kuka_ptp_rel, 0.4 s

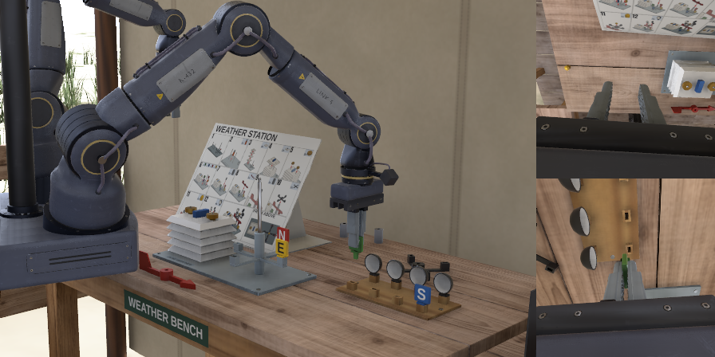R joints 0 50 -19 76 -6 51 66, 563 -311 108, 0 0 -100, -96 -26 0, 5. L joints -22 9 -29 101 -17 70 12, 402 299 315, 0 0 -100, 21 -98 0, 34. Torso joints 576. Base. Camera -310 -1598 533, 46 87 -19, 89 -46 0

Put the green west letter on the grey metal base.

R: PTP_REL {A1 -14.34, A2 -4.58, A3 -1.61, A4 10.65, A5 -0.61, A6 -1.64, A7 12.16}
R: GRIP(0.0)
